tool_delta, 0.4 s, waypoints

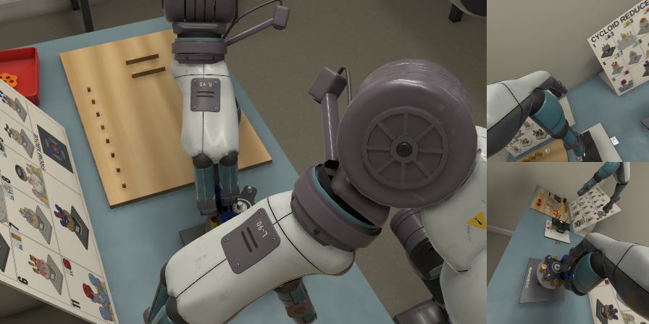R -28 606 545, 1 100 0, -1 0 -100, 12, tips 14 40 152, 34 69 153, 9 77 155. L -10 491 269, 0 100 0, 93 0 37, 119, tips 22 14 152, 30 -130 154, 6 -130 154. Camera 1538, 1 72 70, 100 -1 0

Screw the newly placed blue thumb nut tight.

R498502501500500563488t513522494i498495498m499486494 L499499501500500500500
